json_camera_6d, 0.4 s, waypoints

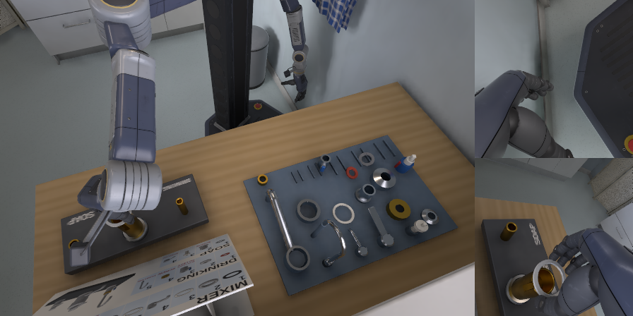R -253 115 562, 0 50 86, -92 -34 20, 51, tips 16 13 125, 21 79 126, 4 80 126, -12 73 122, -27 76 109. L 279 -352 1439, -36 16 92, -66 -74 -13, 96, tips 15 12 123, 21 -106 124, 4 -106 125, -13 -107 122, -28 -104 102. Base. Camera 1505, 0 -50 -86
{"right": {"position": [-0.253, 0.115, 0.562], "rotation": [-0.395, 0.796, -0.460, -0.919, -0.339, 0.202], "gripper": 0.051, "thumb": [0.016, 0.013, 0.125], "index": [0.021, 0.079, 0.126], "middle": [0.004, 0.080, 0.126], "ring": [-0.012, 0.073, 0.122], "little": [-0.027, 0.076, 0.109]}, "left": {"position": [0.279, -0.352, 1.439], "rotation": [-0.653, 0.658, -0.376, -0.665, -0.735, -0.133], "gripper": 0.096, "thumb": [0.015, 0.012, 0.123], "index": [0.021, -0.106, 0.124], "middle": [0.004, -0.106, 0.125], "ring": [-0.013, -0.107, 0.122], "little": [-0.028, -0.104, 0.102]}, "base": [0.000, 0.000, 0.000]}

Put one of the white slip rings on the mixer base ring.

{"right": {"position": [-0.253, 0.126, 0.580], "rotation": [-0.395, 0.796, -0.459, -0.919, -0.339, 0.202], "gripper": 0.036, "thumb": [0.016, 0.018, 0.124], "index": [0.021, 0.078, 0.125], "middle": [0.004, 0.078, 0.125], "ring": [-0.012, 0.073, 0.122], "little": [-0.027, 0.075, 0.109]}, "left": {"position": [0.279, -0.352, 1.439], "rotation": [-0.653, 0.657, -0.377, -0.664, -0.736, -0.134], "gripper": 0.096, "thumb": [0.015, 0.012, 0.123], "index": [0.021, -0.106, 0.124], "middle": [0.004, -0.106, 0.125], "ring": [-0.013, -0.107, 0.122], "little": [-0.028, -0.104, 0.102]}, "base": [0.000, 0.000, 0.000]}
